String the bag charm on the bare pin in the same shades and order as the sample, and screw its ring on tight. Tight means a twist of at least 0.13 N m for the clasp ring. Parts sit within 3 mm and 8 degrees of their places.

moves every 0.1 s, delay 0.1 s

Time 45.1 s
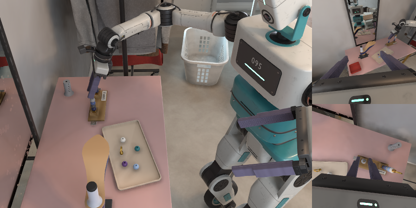C541 R434715513465593492478500597034e510657573 L548636375416548524524495597128e644668350

R522483467500489500500
R527499459500487499500e494498490
R529509457500486499500
R530514455500485500500
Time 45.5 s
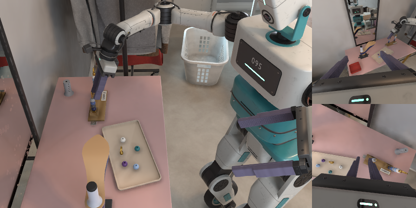C541 R444709498468594486462500592034e508655570 L548636375416548524524495597128e644668350

R531516456500486500500
R531515455500486500500
R531515455500485499500
R530515456500485499500
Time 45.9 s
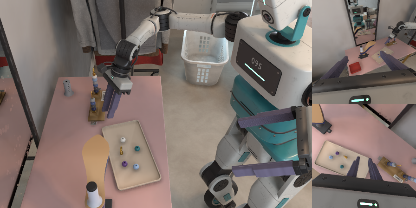C541 R458716479471594480443500582034e505658563 L548636375416548524524495597128e644667350

R531515456500486500500
R531515456500486500500e493506473
R530514456500485500500
R530514456500485500500
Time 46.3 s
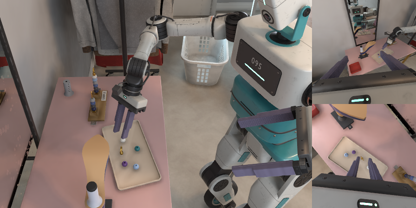C541 R471722459476594475426500567034e502662552 L548636375416548523524495597128e644667350

R530517457499486500500
R524525466499489500500
R516533478500493500500
R508533489500496500500
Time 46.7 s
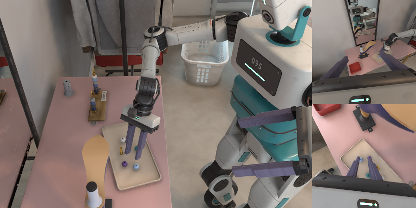C541 R483732443482594471415500552034e501666539 L548636375416548524524495597128e644668350

R502529497
R500520500
R500513501
R500507501
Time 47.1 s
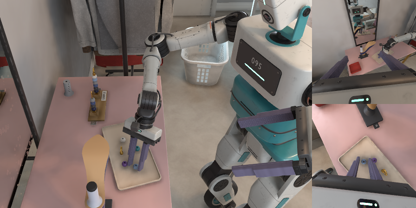C541 R484743441482594470413500550034e502672536 L548636375416548524524495597128e644668350

hold
R499500500
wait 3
R500500500500500500467
hold
hold
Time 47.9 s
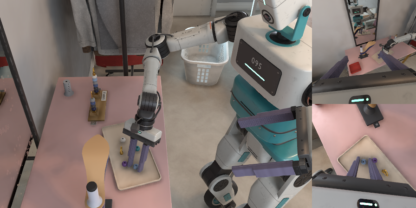C541 R484744441482594470414500550034e503673536 L548636375416548524524495597128e644668350

hold
hold
hold
R500496500
R500489500
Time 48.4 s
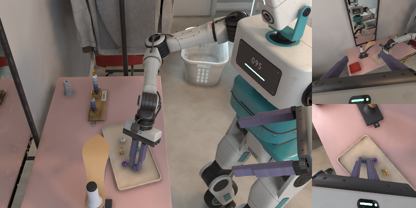C541 R484744441482594470414500550021e503673536 L548636375416548524524495597128e644668350

R500477501
R499465501
R495459507500502500500
R489459516500505499500e496478515
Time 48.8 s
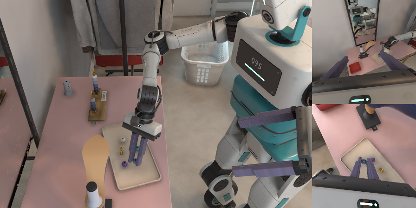C541 R484735441482594470414500550021e501669537 L548636375416548524524495597128e644668350

R481466527500508499500e498480521
R475476535500510500500
R472484540500512500500
R472487541501512500500
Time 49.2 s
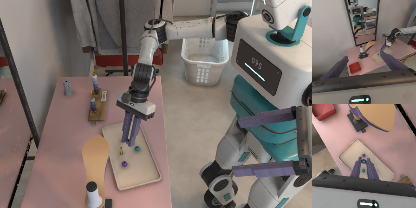C541 R476720452479594472420500560021e501661546 L548636375416548524524495597128e644668350

R471488541501512500500
R470488542500513500500
R471488542500513500500
R471488542500512500500
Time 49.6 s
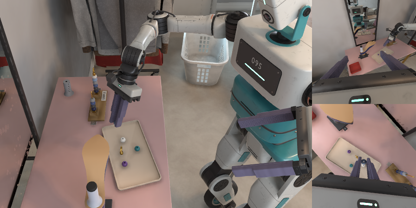C541 R463714471475594476432500574021e503658558 L548636375416548524524495597128e644668350

R471488542501512500500
R471488542501512500500
R471488541500512500500
R472488541500512501500
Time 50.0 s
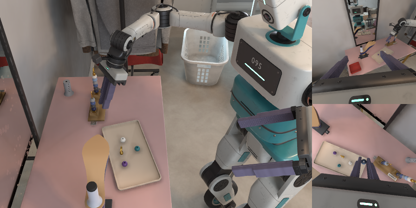C541 R451709489471594482447500585021e507655567 L548636375416548524524495597128e644668350

R472488542500512501500
R471489542500513500500e504490509
R477498533501510500500e502495504
R487512519501506501500e502504503
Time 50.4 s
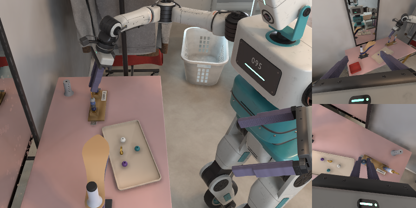C541 R438704508468594487464501593021e509652572 L548636375416548524524495597128e644668350

R495520508e502505503
R498516502e501505501
R500508499e500503500
R501504499
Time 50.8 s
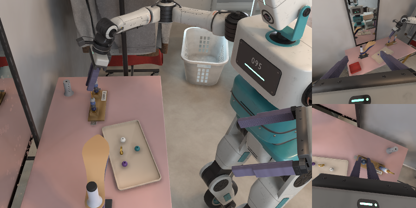C541 R434709513467594490469500595021e510654573 L548636375416548524524495597128e644668350

R500501500
hold
hold
hold
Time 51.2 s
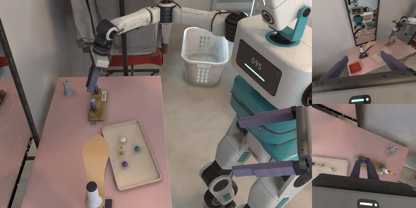C541 R434710513467594489469500595021e510654573 L548636375416548524524495597128e644667350

R500504499
R500507499
R500508500
R500508500
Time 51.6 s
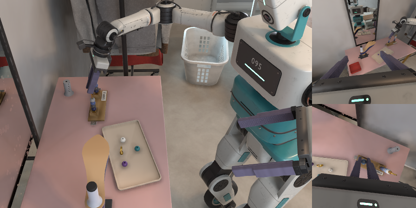C541 R434713513467594490469500595021e510655573 L548636375416548524524495597128e644667350

R500513500
R500517500
R500517500
R500514500499500500513
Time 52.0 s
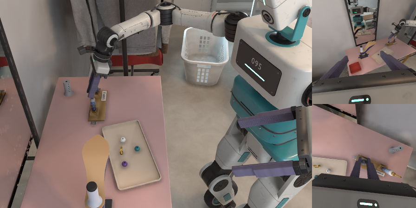C541 R434719513467594490469500595021e510657573 L548636375416548524524495597128e644668350

R500509500
hold
hold
hold
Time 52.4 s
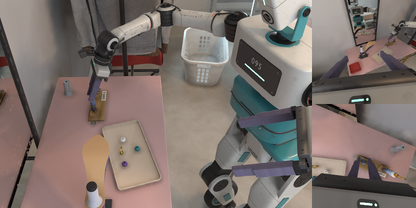C541 R434722513467594489469501595034e510658573 L548636375416548524524495597128e644668350

hold
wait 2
R500491500
R500481499
R503469496
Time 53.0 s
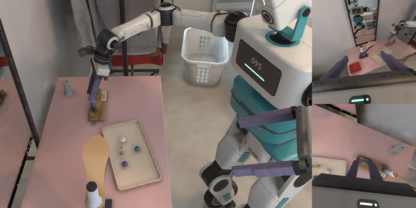C541 R434719513467594489469501595034e510658573 L548636375416548524524495597128e644668350

R508465491501499499500
R519482479501497499500
R529505467500495500500
R533519463500495500500
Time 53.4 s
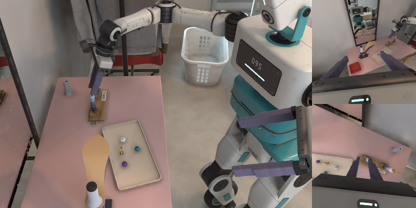C541 R440709506468594488466500594034e509654572 L548636375416548524524495597128e644667350

R533522462500495499500
R534523462500495499500
R533523463500494499500e494507486
R533524463500494499500
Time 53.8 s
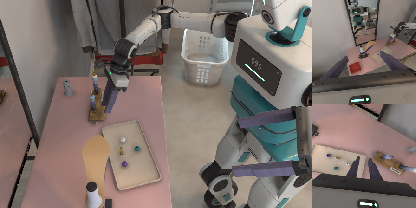C541 R455719489469594486459500591034e508659568 L548636375416548524524495597128e644667350

R531525464500495500500
R525532472500496500500
R517537482
R508535492
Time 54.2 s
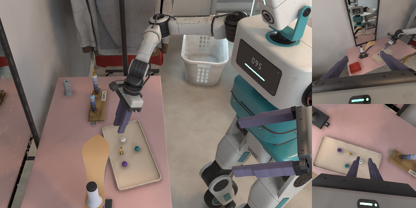C541 R467732476470594484453500588034e505664560 L548637375416548524524495597128e644668350

R502529498500499500500
R500520500
R500513500
R500507500
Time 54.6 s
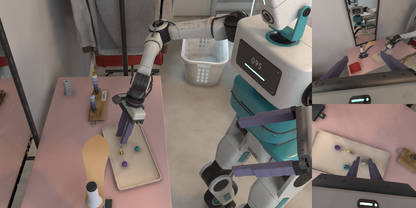C541 R468743474470594484452500588034e506669558 L548636375416548524524495597128e644668350

hold
hold
R500500500
hold
R500500500500500500467
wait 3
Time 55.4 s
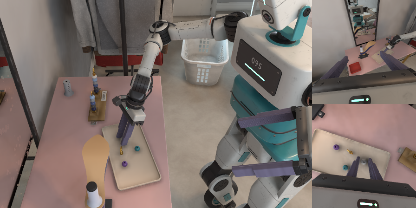C541 R468744474470594484452500588034e506670558 L548636375416548524524495597128e644668350

hold
hold
R500496500
R500488500
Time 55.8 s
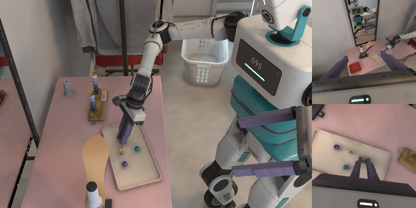C541 R468744474470594484452500588020e506670558 L548636375416548524524495597128e644668350

R500477500
R499465501
R495458506500502499500e497479506
R488457514500503499500
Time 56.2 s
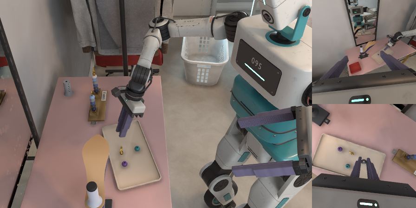C541 R468732475470594484452500588020e505666559 L548636375416548524524495597128e644668350

R480462523500504500500
R473470531500506500500
R469477535500507500500
R468480536500508500500
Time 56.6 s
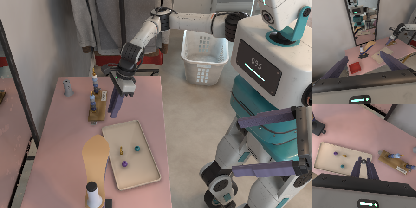C541 R458717486470594486459500591020e506658564 L548636375416548524524495597128e644668350

R467480536501508500500
R467480536501507500500
R468481536500507500500
R468481536500508501500
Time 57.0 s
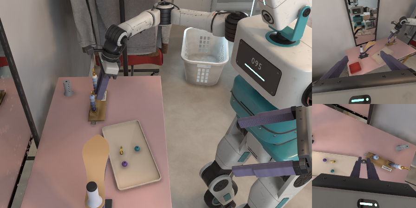C541 R444708502469594490470500595020e508655569 L548636375416548524524495597128e644668350

R474491530500506501500
R485509518500504501500
R493518508
R497515502
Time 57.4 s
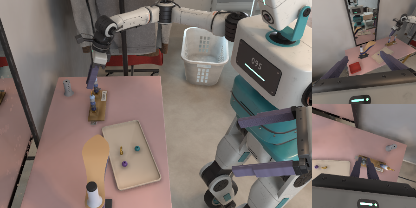C541 R435707513468594492478501597020e509654571 L548636375416548524524495597128e644668350

R500509500
hold
R500501500
hold
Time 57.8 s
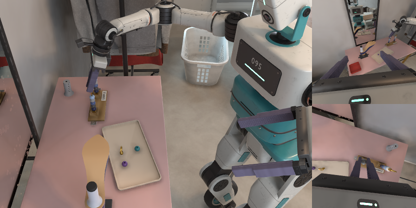C541 R434710513467594492478500597020e509655571 L548636375416548524524495597128e644668350

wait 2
R500504500
R500507500501500499500
R500509500
R500510500500500500500
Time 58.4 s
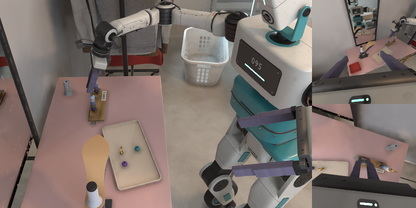C541 R434712513468594493478500597020e509656571 L548636375416548524524495597128e644668350

R500511500
R500511500500500500513
R500508500
hold
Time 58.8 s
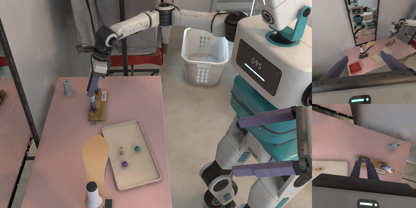C541 R434717513468594493478500597020e509657571 L548636375416548524524495597128e644668350

hold
hold
hold
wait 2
R500492500
